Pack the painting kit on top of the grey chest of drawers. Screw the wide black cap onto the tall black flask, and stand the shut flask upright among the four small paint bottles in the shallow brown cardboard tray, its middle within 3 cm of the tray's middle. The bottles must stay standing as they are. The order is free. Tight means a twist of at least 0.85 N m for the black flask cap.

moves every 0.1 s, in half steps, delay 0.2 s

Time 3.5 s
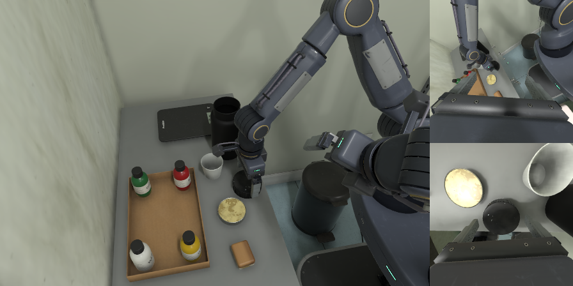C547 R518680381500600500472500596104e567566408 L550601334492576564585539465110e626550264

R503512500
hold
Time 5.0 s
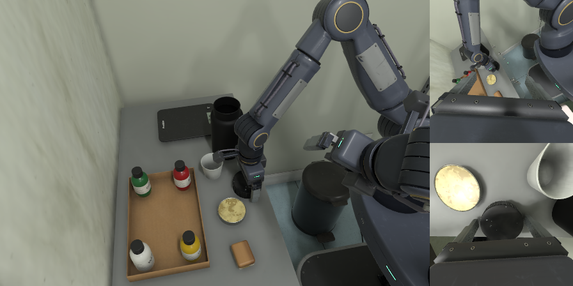C547 R518685381500600500472500596103e564569408 L550601334492576564585539465110e626550264

R503500500500500500490
R503486500500498500490
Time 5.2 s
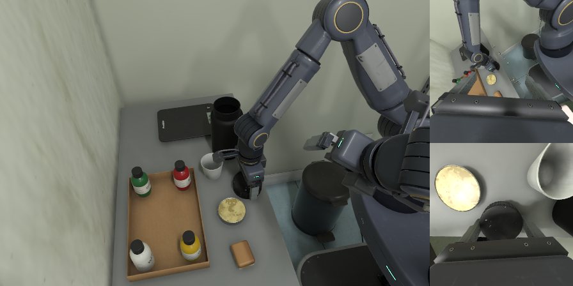C547 R518685381500600500472500596086e564569408 L550601334492576564585539465110e626550264

R503462500500492500490
R502432499498484501500
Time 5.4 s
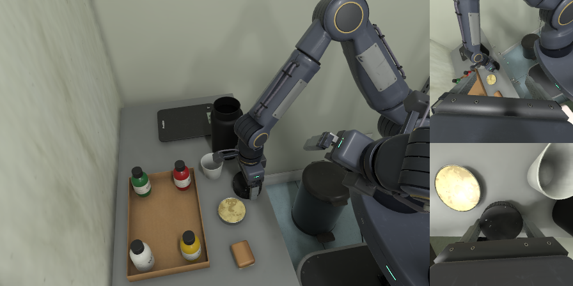C547 R518685381500600500472500596086e564569408 L550601334492576564585539465110e626550264

R500406500500478500500
R502414499500480500500
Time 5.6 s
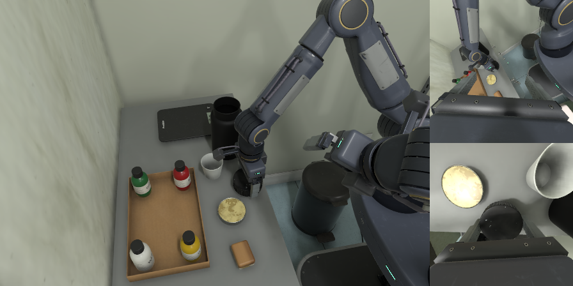C547 R518680381500600500468500595086e566568409 L550601334492576564585539465110e626550264

R504458499
Le495504489
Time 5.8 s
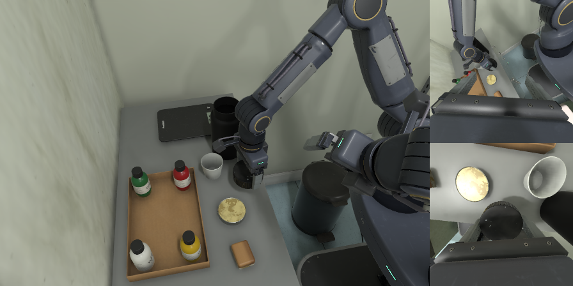C547 R518670381500600500460500592086e572564410 L551601334492576564585539465110e626550264

R500500500
Le495504486
